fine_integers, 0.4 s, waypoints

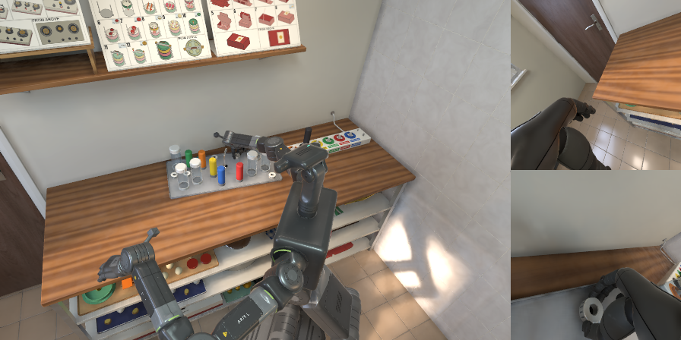R 501 -668 843, 0 0 -100, -19 -98 0, 34, tips 15 20 124, 24 68 126, 6 70 125, -10 40 66, -21 39 59. L 511 339 1109, 0 0 -100, -100 0 0, 96, tips 15 12 123, 21 -106 124, 4 -106 125, -13 -107 122, -28 -104 102. Base. Camera -9 707 2064, 20 -71 -68, -95 -31 4
50100,-66802,84273,-31257,3003,-4,3417,1453,1976,12437,2403,6831,12566,585,6955,12512,-1003,3980,6592,-2144,3880,5939,51078,33909,110885,22213,-22201,-36,9600,1505,1199,12309,2108,-10566,12423,400,-10621,12529,-1253,-10688,12155,-2814,-10438,10221,0,0,0

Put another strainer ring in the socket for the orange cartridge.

50073,-66823,85400,-31260,2998,-13,1737,1653,3676,12137,2303,6031,12366,586,6250,12310,-995,3970,6065,-2003,3991,5417,51072,33914,110887,22219,-22206,-43,9600,1505,1199,12309,2108,-10566,12423,400,-10621,12529,-1253,-10688,12155,-2814,-10438,10221,-2,-8,2
